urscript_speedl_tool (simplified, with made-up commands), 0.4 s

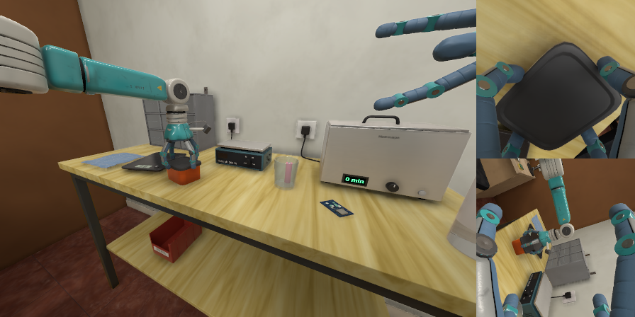R 180 -70 197, -93 7 36, 30 -40 86, 126, tips 0 -73 123, 72 0 123, 0 72 123, -72 0 123. L -185 172 499, 1 100 1, 77 0 -64, 106, tips 0 59 123, 48 0 123, 0 -60 123, -49 0 123. Camera 232, 0 31 95, 100 0 0

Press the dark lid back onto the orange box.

right: speedl(in_tool([-0.001, 0.002, 0.000, 0.00, 0.00, 0.00]), a=5)
right: rq_move(0)
right: set_thumb([0.000, 0.000, 0.000])
right: set_index([0.000, 0.000, 0.000])
right: set_middle([0.000, 0.000, 0.000])
right: set_ring([0.000, 0.000, 0.000])
left: speedl(in_tool([0.002, -0.001, -0.060, 0.00, 0.00, 0.00]), a=5)
left: rq_move(71)
left: set_thumb([0.000, 0.000, 0.000])
left: set_index([0.000, 0.000, 0.000])
left: set_middle([0.000, 0.000, 0.000])
left: set_ring([0.000, 0.000, 0.000])
